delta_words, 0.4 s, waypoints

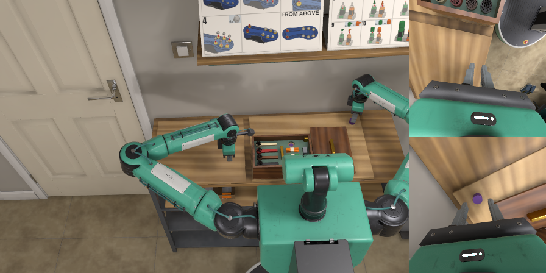R 547 1570 1240, 0 100 0, -28 0 -96, 49. L -28 1482 990, 0 100 0, -2 0 -100, 17. Base. Camera 1637, -7 80 59, 100 9 0

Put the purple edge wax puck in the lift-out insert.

R right 2 down 32 near 3 L right 0 B500500500
